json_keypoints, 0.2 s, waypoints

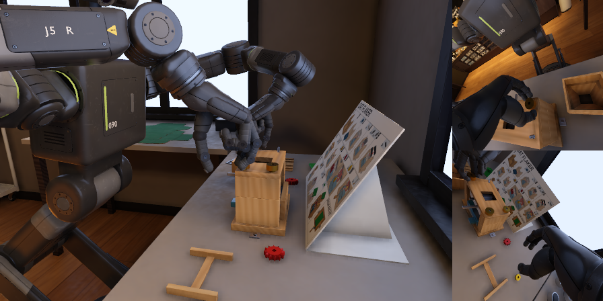R 447 -245 221, 0 0 -100, 85 53 0, 40, tips 15 19 124, 24 74 125, 6 74 125, -10 40 66, -21 39 59. L 446 83 167, 0 0 -100, 92 38 0, 28, tips 16 -25 125, 24 -68 126, 6 -69 126, -10 -43 56, -22 -41 51. Base. Camera 573 -701 377, -25 93 -28, 97 25 -2
{"right": {"points": [447.5, -245.1, 340.7, 422.0, -260.6, 220.7, 472.6, -229.3, 220.7], "thumb": [14.6, 19.4, 124.5], "index": [23.7, 73.9, 125.4], "middle": [6.0, 73.9, 124.8], "ring": [-9.8, 40.2, 66.1], "little": [-21.0, 39.1, 59.3]}, "left": {"points": [445.2, 82.4, 287.1, 468.0, 91.9, 167.2, 423.3, 73.3, 167.0], "thumb": [15.9, -25.2, 124.5], "index": [24.0, -68.2, 125.6], "middle": [6.4, -69.1, 125.8], "ring": [-10.0, -42.8, 56.5], "little": [-22.0, -41.4, 51.2]}, "base": [0.0, 0.0, 0.000]}

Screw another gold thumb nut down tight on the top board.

{"right": {"points": [446.1, -245.7, 341.2, 421.4, -260.8, 220.9, 472.1, -229.4, 221.4], "thumb": [14.3, 19.1, 124.8], "index": [23.6, 74.1, 125.4], "middle": [5.5, 74.2, 124.7], "ring": [-9.9, 40.2, 65.9], "little": [-21.7, 38.8, 59.5]}, "left": {"points": [444.8, 82.6, 287.3, 450.5, 106.9, 167.4, 439.4, 59.3, 167.2], "thumb": [14.9, -24.7, 124.5], "index": [23.9, -68.4, 125.6], "middle": [6.4, -69.3, 125.7], "ring": [-10.0, -40.8, 63.5], "little": [-22.1, -39.8, 56.9]}, "base": [-0.2, -0.1, 0.000]}
